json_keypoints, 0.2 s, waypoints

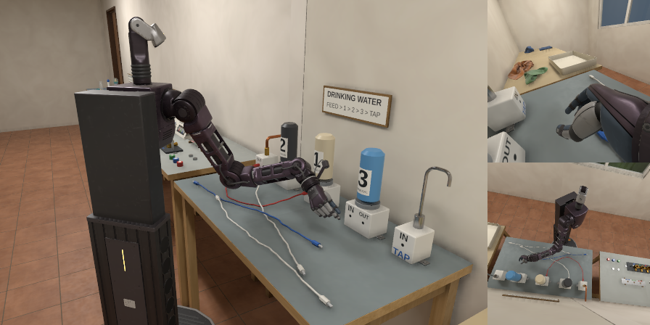R 47 -687 105, 5 -73 -68, -100 -3 -4, 13, tips 13 21 105, 12 57 106, 6 36 62, -8 34 55, -18 32 50. Base. Camera -1042 -718 636, 90 29 -32, 30 -95 -1
{"arm": {"points": [41.0, -599.6, 186.7, 63.6, -686.7, 105.6, 31.0, -687.8, 104.4], "thumb": [12.6, 21.4, 104.6], "index": [12.4, 57.2, 105.6], "middle": [5.6, 36.1, 62.1], "ring": [-8.1, 33.8, 55.4], "little": [-18.0, 32.5, 49.7]}, "base": [0.0, 0.0, 0.000]}

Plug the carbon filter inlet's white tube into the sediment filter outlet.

{"arm": {"points": [34.7, -583.7, 176.1, 31.6, -668.4, 89.5, 0.5, -659.0, 87.6], "thumb": [12.5, 21.1, 104.6], "index": [12.2, 56.9, 105.6], "middle": [5.6, 36.2, 62.3], "ring": [-8.1, 33.7, 54.9], "little": [-17.6, 32.5, 48.9]}, "base": [0.0, 0.3, 0.000]}
